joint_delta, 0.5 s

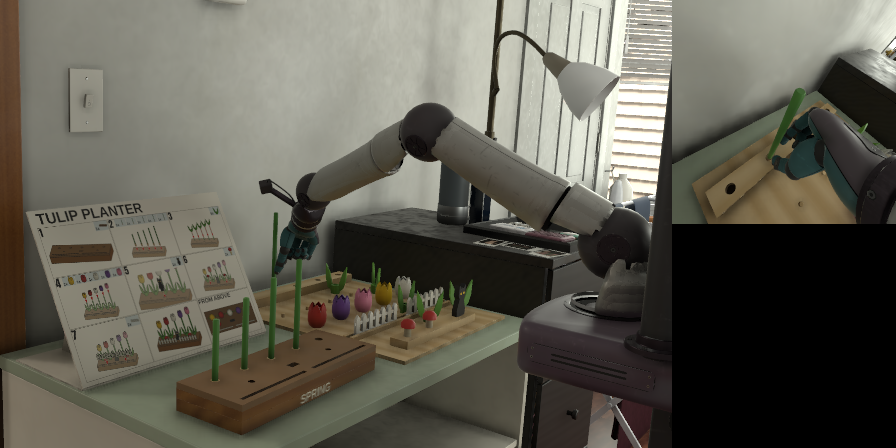R joints -14 64 -32 58 3 29 73, 809 -55 88, 31 18 -93, 50 -86 0, 10, tips 15 29 125, 15 65 126, 7 44 74, -10 40 66, -21 39 60. Torso joints 612. Base. Camera -331 1245 495, 60 -78 -17, -79 -61 5

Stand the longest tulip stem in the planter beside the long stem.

R502522498470502510509494t500506500i501493500m499500500r500500500l501500499 B500500500
